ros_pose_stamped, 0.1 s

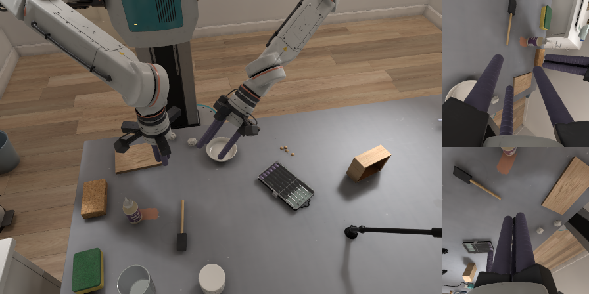R 663 -12 158, 0 0 -100, -26 -97 0, 9. L 641 114 153, 31 -65 -69, 29 -62 72, 63. Camera 1164 67 787, -63 9 -77, 17 99 -2
right_pose: {position: {x: 0.6633, y: -0.0117, z: 0.1583}, orientation: {x: 0.991, y: -0.130, z: -0.001, w: 0.002}}
right_gripper: {position: 0.0091}
left_pose: {position: {x: 0.6414, y: 0.1138, z: 0.1532}, orientation: {x: 0.897, y: 0.201, z: 0.088, w: 0.384}}
left_gripper: {position: 0.0628}

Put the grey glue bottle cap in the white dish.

right_pose: {position: {x: 0.6332, y: 0.0330, z: 0.1584}, orientation: {x: 0.992, y: -0.130, z: -0.002, w: -0.001}}
right_gripper: {position: 0.0002}
left_pose: {position: {x: 0.6235, y: 0.1633, z: 0.1631}, orientation: {x: 0.899, y: 0.199, z: 0.085, w: 0.382}}
